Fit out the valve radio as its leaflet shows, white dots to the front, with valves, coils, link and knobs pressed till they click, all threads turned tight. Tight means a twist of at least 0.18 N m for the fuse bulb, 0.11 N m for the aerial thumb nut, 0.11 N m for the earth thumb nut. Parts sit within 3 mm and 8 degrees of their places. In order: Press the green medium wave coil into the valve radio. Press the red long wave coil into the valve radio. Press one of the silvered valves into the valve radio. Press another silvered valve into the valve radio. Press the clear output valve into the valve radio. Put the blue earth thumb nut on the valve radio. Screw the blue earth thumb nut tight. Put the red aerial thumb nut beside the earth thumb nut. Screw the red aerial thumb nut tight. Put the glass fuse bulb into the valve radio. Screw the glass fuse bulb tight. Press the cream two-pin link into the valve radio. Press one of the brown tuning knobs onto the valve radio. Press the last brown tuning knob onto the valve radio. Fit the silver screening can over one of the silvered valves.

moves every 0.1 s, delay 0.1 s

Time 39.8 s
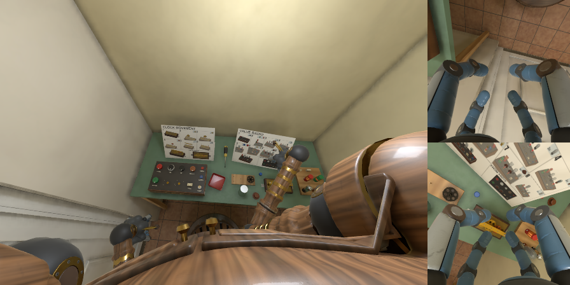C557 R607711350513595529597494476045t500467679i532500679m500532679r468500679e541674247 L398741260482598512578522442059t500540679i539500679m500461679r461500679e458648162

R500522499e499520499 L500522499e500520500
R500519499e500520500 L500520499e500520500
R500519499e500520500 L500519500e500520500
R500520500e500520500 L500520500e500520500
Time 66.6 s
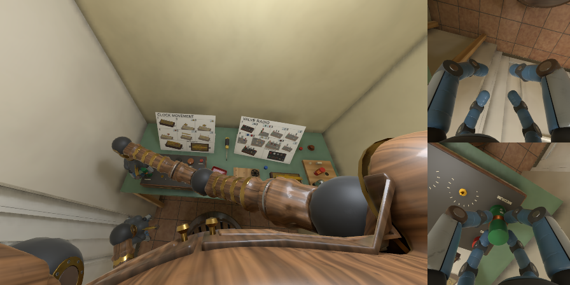C557 R396713335498600498407499536038t500470678i529499678m500528677r471499677e494646296 L399741259482598512578522442059t500540679i539500679m500461679r461500679e459649161

hold
R502488499i501501501m500501501
R501469499m500501500
R509462501
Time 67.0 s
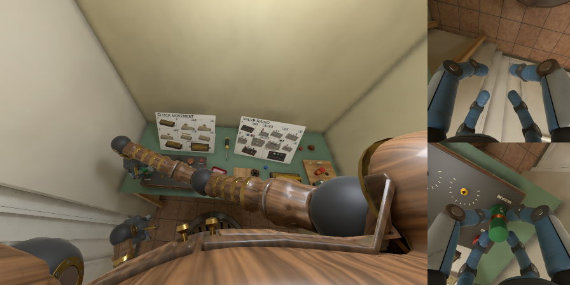C557 R396709335498600498407499536044t500468679i532500679m500532679r468499679e494646296 L399741259482598512578522442059t500540679i539500679m500461679r461500679e459649161

R523471503500500501500
R538484506501500502500
R552491509503500504500
R560495510505500505500
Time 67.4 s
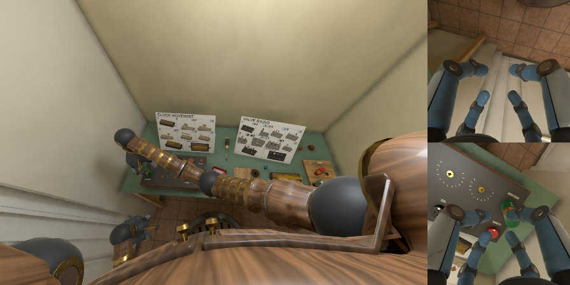C557 R407698338494600499407495535045t500468679i532500679m500532679r468499679e501652296 L399741259482598512578522442059t500540679i539500679m500461679r461500679e460649161

R562498509506500506500
R561499509507501507500
R562500510508502507500
R562501510507505506500
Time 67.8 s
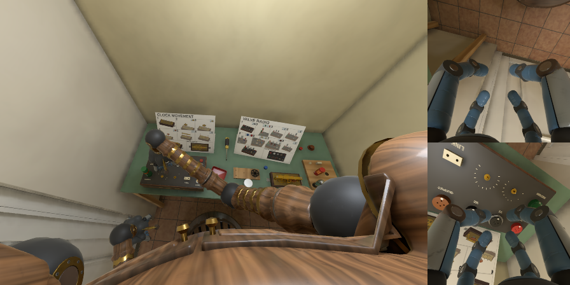C557 R433696342483598509408480535045t500468679i532500679m500532679r468499679e524667288 L398740259482598512578522442059t500540679i539500679m500461679r461500679e459649161

R562502509506508505500
R561502509506511504500
R561502509505513503500
R561502509503513502500
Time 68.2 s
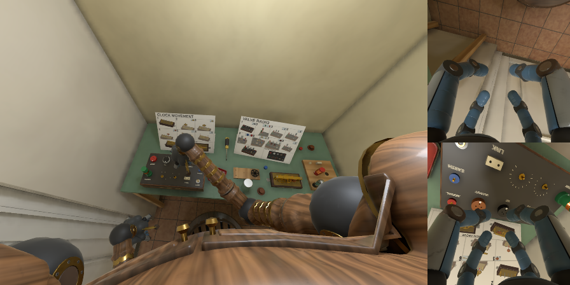C557 R458696348476595521416469544045t500468679i532500679m500532679r468499679e544675273 L398741260482598512578522442059t500540679i539500679m500461679r461500679e459649162

R561502508501514501500
R560502508499515500500
R560502507499515500500
R560502507499516500500
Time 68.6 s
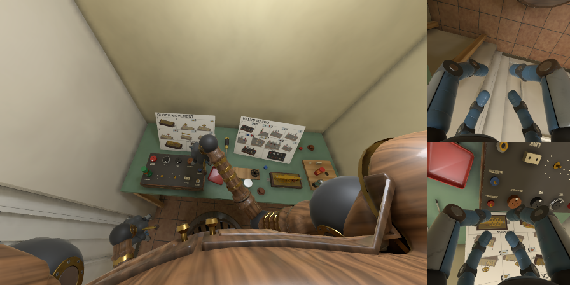C557 R484697352479594526428467560045t500468679i532500679m500532679r468499679e556677261 L398740260482598512578522442059t500540679i539500679m500461679r461500679e458649162

R560502506499516499500
R560501505499517499500
R559501505499517500500
R559502505499517500500e512498486
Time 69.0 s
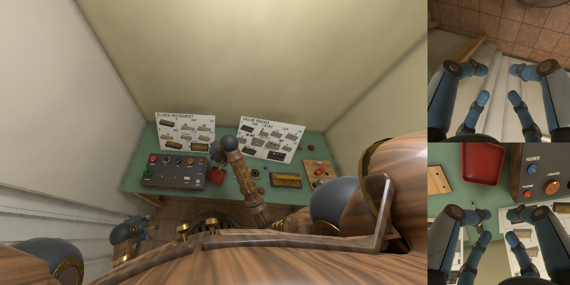C557 R511698355485594529445468577045t500468679i532500679m500532679r468499679e562677252 L398740260482598512578522442059t500540679i539500679m500461679r461500679e458649162

R559502504499518499500
R559501504500518499500
R559502503500518500500
R558502502500518500500
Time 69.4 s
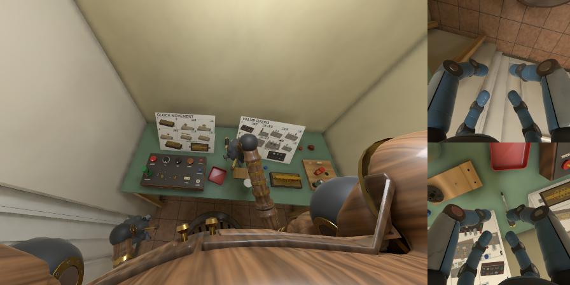C557 R537699357493595531467468589045t500468679i532500679m500532679r468499679e567676245 L398741260482598512578522442059t500540679i539500679m500461679r461500679e458649162

R558502501499518500500
R559502501500518499500
R559502501500519499500
R558502500500518500500
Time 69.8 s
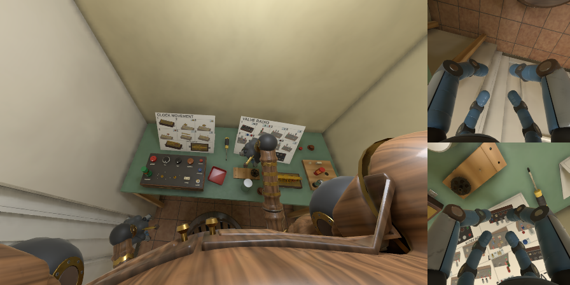C557 R563700358501595532493469595045t500468679i532500679m500532679r468499679e567676242 L398740260482598512578522442059t500540679i539500679m500461679r461500679e458649162

R558502500501518500500
R558503499501517499500
R558503498500517499500
R558503497500517499500
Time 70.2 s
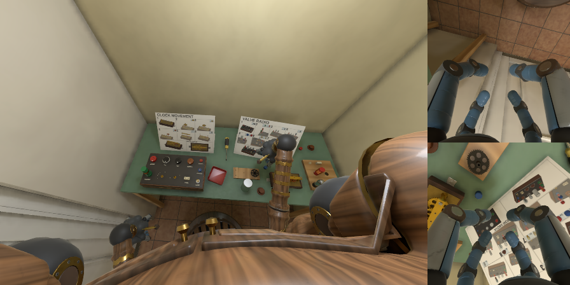C557 R589701358508595531519468593045t500468679i532500679m500532679r468499679e566676243 L398740260482598512578522442059t500540679i539500679m500461679r461500679e458649162

R558504496501516499500
R558505496500515500500
R558505495497515501500
R558505494495514502500
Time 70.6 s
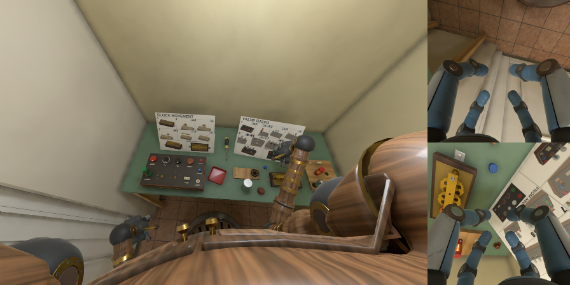C557 R615703356514595527541469586045t500468679i532500679m500532679r468499679e565677249 L398740260482598512578522442059t500540679i539500679m500461679r461500679e458649162

R558506493494513503500
R558506492493513504500
R558507491492512505500
R558507490492509506500
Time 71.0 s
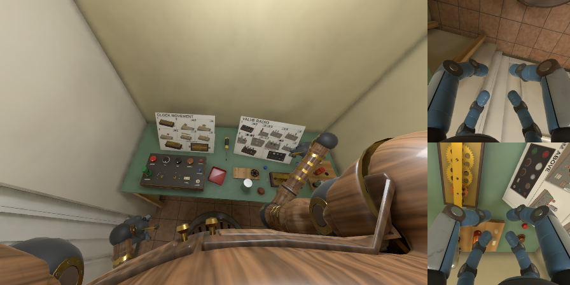C557 R641706352512598515559481578045t500468679i532500679m500532679r468499679e566676269 L398740260482598512578522442059t500540679i539500679m500461679r461500679e458649162

R557507489492506506500
R557508488492504505500
R557509488493502504500
R552509488496500502500
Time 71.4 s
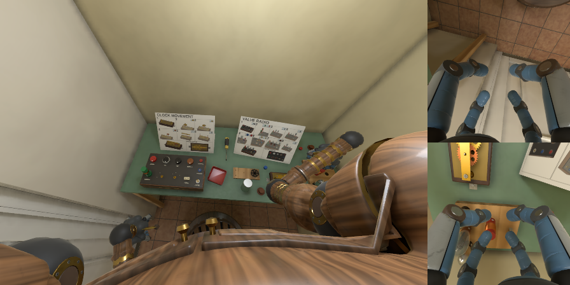C557 R666711347502600503567496574045t500468679i532500679m500532679r468499679e576670293 L398740259482598512578522442059t500540679i539500679m500461679r461500679e458649161

R543509490498499501500
R528508493
R511506497499500498500
R500504499
